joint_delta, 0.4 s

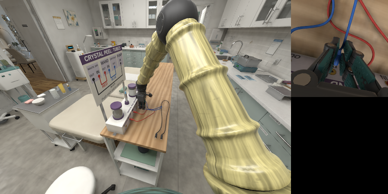R joints 133 -6 8 94 -3 -39 -53, 795 -100 52, 0 0 -100, -91 42 0, 12. Torso joints 606. Base. Camera 137 -16 622, 81 -14 -57, -17 -99 0

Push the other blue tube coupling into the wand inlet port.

R496488499488512493498488 B500500500
